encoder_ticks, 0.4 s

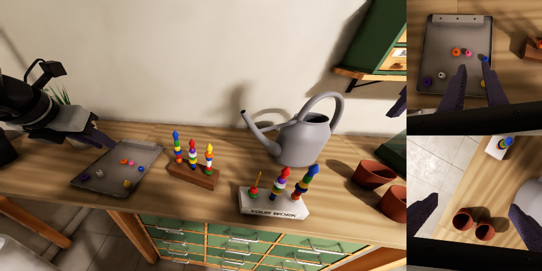R joints 155 55 -125 85 -58 114 -85, 392 -387 327, 0 0 -100, 94 34 0, 128. L joints 91 78 -62 129 -97 93 52, 440 332 196, 53 2 -85, 6 -100 1, 28. Torso joints 311. Base. Head 6 35. Camera 158 9 448, 81 9 -57, 10 -99 0
3812,2675,621,3011,1387,3346,1085,128,3085,2937,1344,3518,945,3110,2644,28,311,0,0,2048,2116,2446

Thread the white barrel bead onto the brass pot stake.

3812,2674,621,3011,1387,3346,1085,128,2954,3047,1270,3484,818,2963,2651,28,311,0,0,2048,2116,2446
